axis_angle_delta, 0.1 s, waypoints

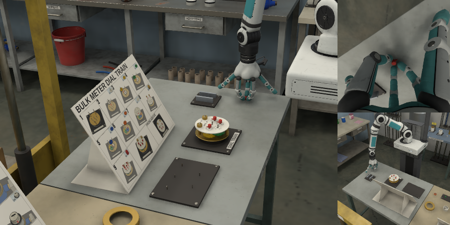R 391 -263 16, 0 0 -100, -14 99 0, 19, tips 0 -17 146, 108 -35 133, 11 14 147, -10 15 147, -112 -36 130. Base. Camera -23 1389 852, 37 -80 -47, -92 -40 -4

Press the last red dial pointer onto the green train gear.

position: 0.0 0.0 0.1; gripper: 1.2; thumb: 0.0 0.4 0.0; index: 0.4 -0.1 -0.4; middle: -0.3 -0.4 0.0; ring: 0.2 -0.4 0.0; little: -0.1 -0.1 -0.1
base: 0.0 -0.1 0.0
